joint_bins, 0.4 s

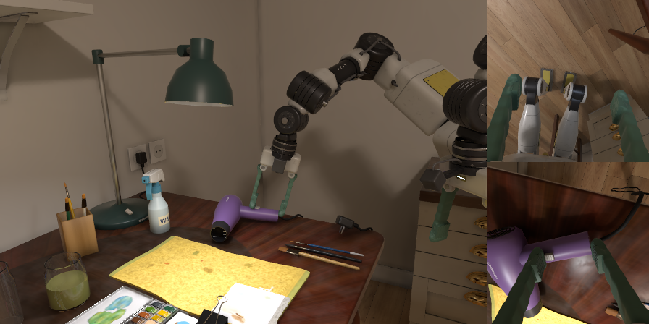R joints 14 136 27 105 -60 18 71, 662 -485 51, 24 -11 -96, -88 38 -27, 65. L joints 170 0 -86 102 -84 40 -164, 457 -28 115, -9 0 -100, 0 -100 0, 124. Torso joints 122. Camera 946 408 441, -23 -94 -27, -97 25 -4

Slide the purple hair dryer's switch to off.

129 128 128 129 128 128 128 162 128 128 128 128 128 128 128 255 128
